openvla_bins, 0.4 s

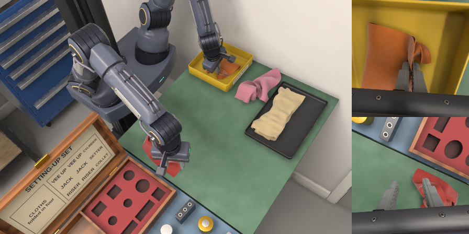R -5 153 1019, 10 55 83, -98 -7 17, 42. L 184 -209 1399, 26 36 90, -57 80 -16, 5. Camera 1091, -10 -55 -83

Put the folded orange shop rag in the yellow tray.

128 128 128 128 128 128 97 127 129 128 124 126 130 83
